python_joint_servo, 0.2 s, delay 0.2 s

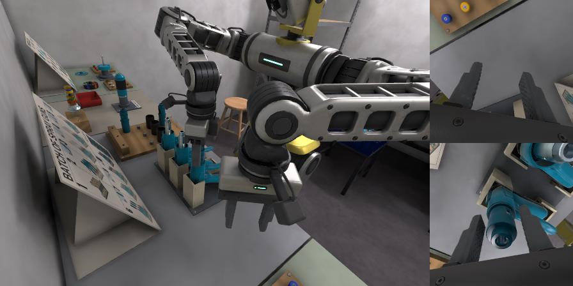R joints 104 2 -106 85 -74 76 -56, 414 59 153, 0 0 -100, -71 -70 0, 44. L joints 111 54 -112 95 -78 84 -92, 468 290 184, 0 0 -100, 76 -65 0, 48. Torso joints 417. Base. Camera 672 426 497, -54 -63 -56, -80 60 8
right.servo_j([1.816, 0.035, -1.848, 1.476, -1.292, 1.332, -0.979])
right.gripper.move(0.044)
left.servo_j([1.936, 0.939, -1.956, 1.654, -1.362, 1.470, -1.612])
left.gripper.move(0.048)
torso.move(0.417)
base.move(0.000, 0.000, 0.000)

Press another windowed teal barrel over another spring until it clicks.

right.servo_j([1.861, 0.042, -1.807, 1.469, -1.253, 1.385, -0.990])
left.servo_j([1.935, 0.939, -1.957, 1.655, -1.363, 1.469, -1.612])
